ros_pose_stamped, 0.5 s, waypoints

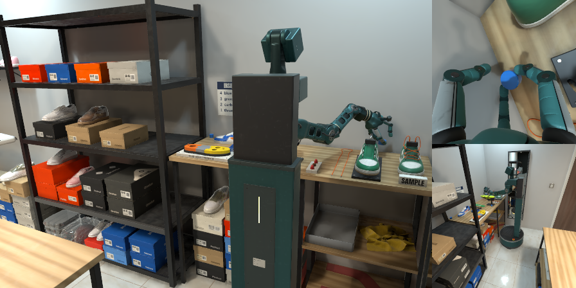R 708 -380 89, 27 -49 -83, -39 73 -56, 46, tips 0 -36 152, 26 15 154, -24 14 153. Base. Camera -1168 -340 559, 86 43 -27, 44 -90 -3
pose: {position: {x: 0.7077, y: -0.3802, z: 0.0889}, orientation: {x: -0.234, y: 0.927, z: -0.284, w: 0.075}}
gripper: {position: 0.0463}
thumb: {thumb_x: 0.0000, thumb_y: -0.0361, thumb_z: 0.1522}
index: {index_x: 0.0262, index_y: 0.0151, index_z: 0.1536}
middle: {middle_x: -0.0243, middle_y: 0.0140, middle_z: 0.1531}
base: {forward: 0.0000, left: 0.0000, turn_left: 0.000}

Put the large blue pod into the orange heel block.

pose: {position: {x: 0.7122, y: -0.2281, z: 0.2156}, orientation: {x: -0.304, y: 0.930, z: -0.187, w: 0.085}}
gripper: {position: 0.0324}
thumb: {thumb_x: 0.0000, thumb_y: -0.0360, thumb_z: 0.1522}
index: {index_x: 0.0204, index_y: 0.0123, index_z: 0.1517}
middle: {middle_x: -0.0196, middle_y: 0.0115, middle_z: 0.1516}
